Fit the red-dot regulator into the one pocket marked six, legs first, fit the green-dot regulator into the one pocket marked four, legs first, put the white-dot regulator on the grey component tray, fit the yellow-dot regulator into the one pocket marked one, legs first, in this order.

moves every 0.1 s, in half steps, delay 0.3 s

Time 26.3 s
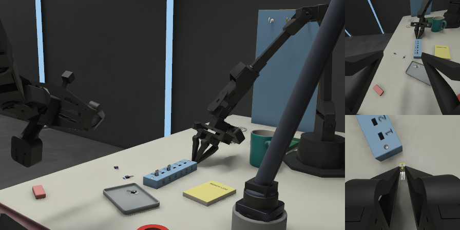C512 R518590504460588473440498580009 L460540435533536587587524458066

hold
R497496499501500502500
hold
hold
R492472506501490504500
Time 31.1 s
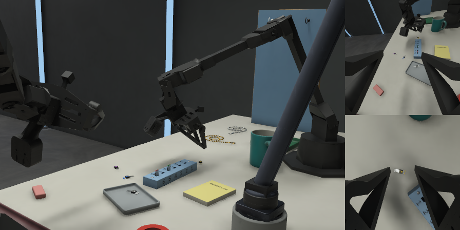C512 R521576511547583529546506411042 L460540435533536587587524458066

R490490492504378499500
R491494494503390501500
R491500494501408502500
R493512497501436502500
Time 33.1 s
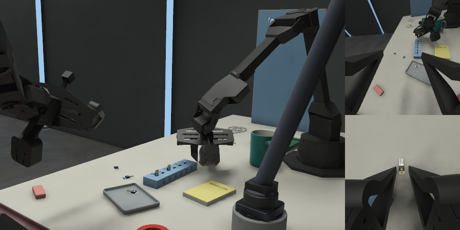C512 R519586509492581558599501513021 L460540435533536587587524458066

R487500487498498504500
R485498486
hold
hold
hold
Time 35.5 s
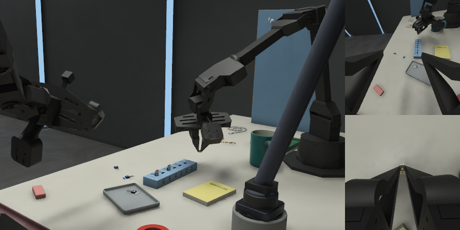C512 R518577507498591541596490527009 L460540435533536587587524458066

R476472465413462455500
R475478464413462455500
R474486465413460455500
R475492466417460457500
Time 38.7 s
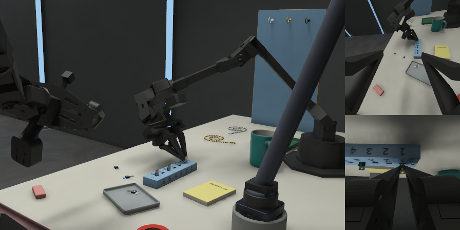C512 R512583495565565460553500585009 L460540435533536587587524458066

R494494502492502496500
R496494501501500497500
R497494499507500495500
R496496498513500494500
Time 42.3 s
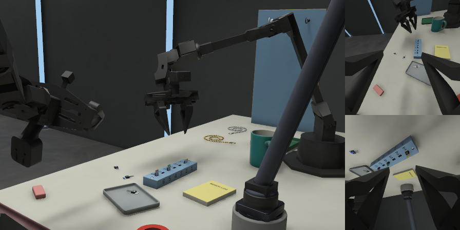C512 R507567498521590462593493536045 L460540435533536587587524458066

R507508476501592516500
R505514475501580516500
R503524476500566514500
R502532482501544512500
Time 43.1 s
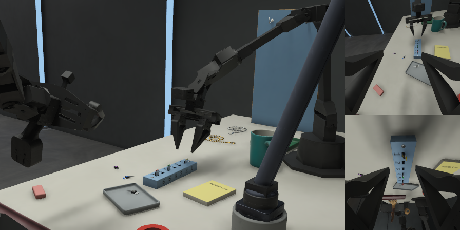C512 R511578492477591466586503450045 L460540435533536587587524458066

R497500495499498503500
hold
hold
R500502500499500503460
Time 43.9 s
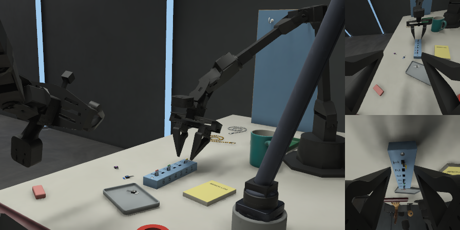C512 R511582492476591467585503448035 L460540435533536587587524458066

hold
hold
R498496504501500502500
hold
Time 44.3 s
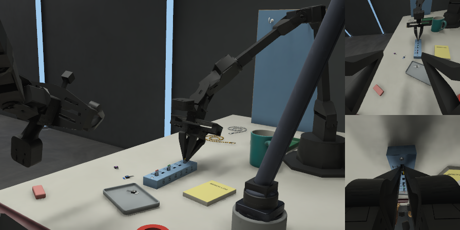C512 R511584492476591466585502447004 L460540435533536587587524458066

hold
R495494503499500503540
R494490502501500504540
R491486501501500504540
R491478501499500506540
R490456507500502507540
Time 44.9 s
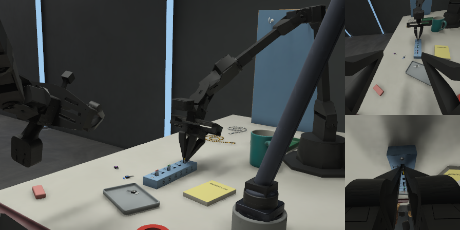C512 R511584492476591466585503447009 L460540435533536587587524458066

R492428513500504507535
R497394524
R505372533502504511500
R510372536502504511500
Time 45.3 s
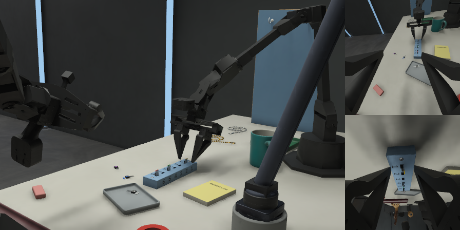C512 R512583492477591467585502447045 L460540435533536587587524458066

R511382534
R506404527
R503426522502504506500
R499446516
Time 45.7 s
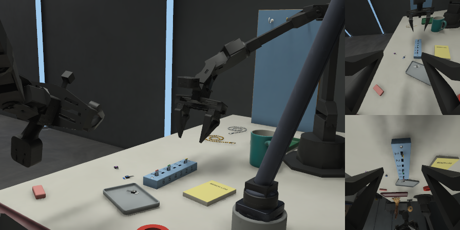C512 R514568497475591468584504446066 L460540435533536587587524458066

hold
hold
hold
hold
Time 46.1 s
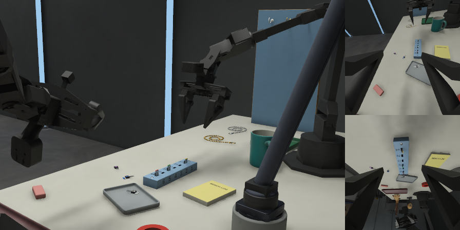C512 R516561499475592469584504445066 L460540435533536587587524458066

hold
hold
hold
hold
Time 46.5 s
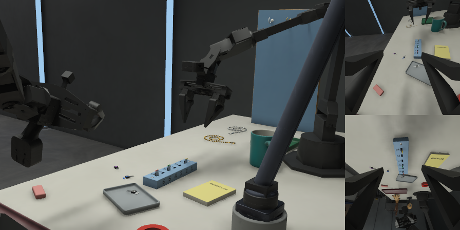C512 R517560500476592469584503445066 L460540435533536587587524458066

hold
hold
hold
hold
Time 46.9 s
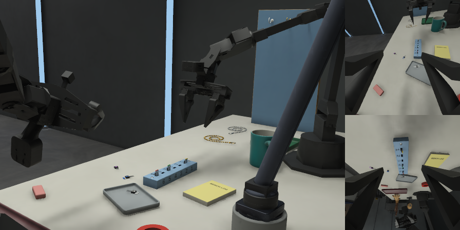C512 R516560500476592469584504445066 L460540435533536587587524458066

done
